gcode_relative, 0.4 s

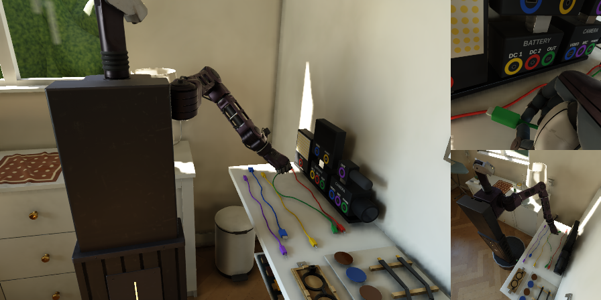R 207 -572 45, 26 -40 -88, -84 -55 1, 0, tips 15 31 90, 16 46 92, 5 37 56, -8 35 50, -18 34 45. Base. Camera -788 -73 592, 89 -23 -39, -25 -97 1

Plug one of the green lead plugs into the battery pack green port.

G91 G1 X-37.2 Y0.2 Z-1.0 A0.7 B-0.6 C-16.4 S0.0
